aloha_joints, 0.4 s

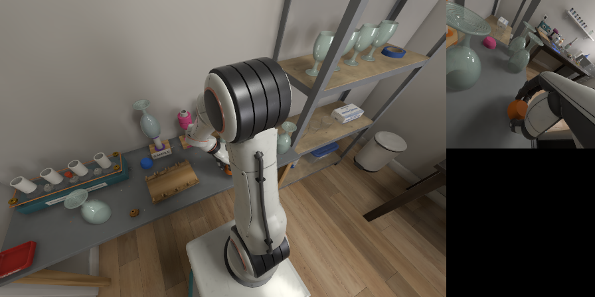R joints -1 14 130 -59 69 122, 428 -120 50, 0 1 -100, -36 -93 -1, 50, tips 21 31 176, 34 101 178, 8 103 177, -14 57 89, -30 56 80. Torso joints 461. Base. Camera 11 123 763, 58 -28 -76, -44 -90 0
[-0.023, 0.248, 2.274, -1.028, 1.199, 2.128, 0.37, 0.021, 0.031, 0.176, 0.034, 0.101, 0.178, 0.008, 0.103, 0.177, -0.014, 0.057, 0.089, -0.030, 0.056, 0.080, 0.461, 0.000, 0.000, 0.000]

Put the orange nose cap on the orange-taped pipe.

[-0.023, 0.198, 2.266, -1.025, 1.256, 2.065, 0.26, 0.026, 0.075, 0.162, 0.031, 0.076, 0.171, 0.008, 0.080, 0.169, -0.014, 0.058, 0.083, -0.030, 0.058, 0.075, 0.460, 0.000, 0.000, 0.000]
